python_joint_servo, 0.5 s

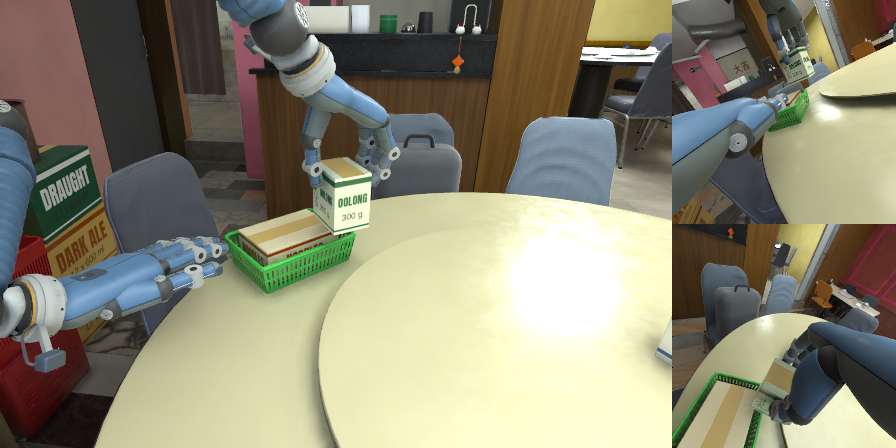R joints 130 -9 0 79 -20 -13 50, 894 -194 234, 7 16 -98, 93 -36 1, 75, tips 26 22 198, 37 124 200, 7 123 199, -22 122 193. L joints 72 -1 64 109 13 113 -49, 547 -104 17, 45 0 -89, -87 -23 -43, 46, tips 92 -165 119, 47 -229 154, 8 -245 162, -31 -231 155. Torso joints 252. Camera 275 -702 515, 69 58 -44, 64 -77 0
right.servo_j([2.269, -0.150, -0.008, 1.386, -0.350, -0.229, 0.881])
right.gripper.move(0.075)
right.move_thumb(0.026, 0.022, 0.198)
right.move_index(0.037, 0.124, 0.200)
right.move_middle(0.007, 0.123, 0.199)
right.move_ring(-0.022, 0.122, 0.193)
left.servo_j([1.262, -0.016, 1.126, 1.902, 0.228, 1.968, -0.864])
left.gripper.move(0.046)
left.move_thumb(0.092, -0.165, 0.119)
left.move_index(0.047, -0.229, 0.154)
left.move_middle(0.008, -0.245, 0.162)
left.move_ring(-0.031, -0.231, 0.155)
torso.move(0.252)

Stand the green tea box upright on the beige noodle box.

right.servo_j([2.294, -0.238, 0.075, 1.447, -0.335, -0.184, 0.856])
right.gripper.move(0.060)
right.move_thumb(0.027, 0.037, 0.196)
right.move_index(0.037, 0.115, 0.199)
right.move_middle(0.007, 0.119, 0.198)
right.move_ring(-0.022, 0.120, 0.193)
left.servo_j([1.261, -0.017, 1.126, 1.901, 0.228, 1.967, -0.864])
left.gripper.move(0.045)
left.move_thumb(0.092, -0.166, 0.119)
left.move_middle(0.009, -0.245, 0.162)
